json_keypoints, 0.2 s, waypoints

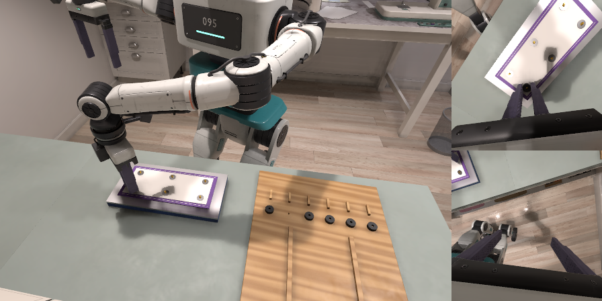R 299 -329 230, 0 0 -100, 0 -100 0, 128. L 530 7 46, -1 0 -100, 31 95 0, 21. Base. Camera 766 479 587, -61 -42 -67, -57 82 0
{"right": {"points": [299.4, -329.6, 349.7, 299.5, -255.5, 229.8, 299.3, -403.5, 229.6]}, "left": {"points": [530.8, 7.2, 165.5, 536.0, 26.6, 45.5, 523.3, -12.2, 45.6]}, "base": [0.0, 0.0, 0.000]}

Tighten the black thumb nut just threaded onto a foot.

{"right": {"points": [299.3, -329.6, 349.6, 299.5, -255.5, 229.7, 299.3, -403.5, 229.5]}, "left": {"points": [530.3, 7.8, 165.5, 537.1, 32.0, 45.5, 520.9, -16.2, 45.6]}, "base": [-0.2, 0.0, 0.000]}
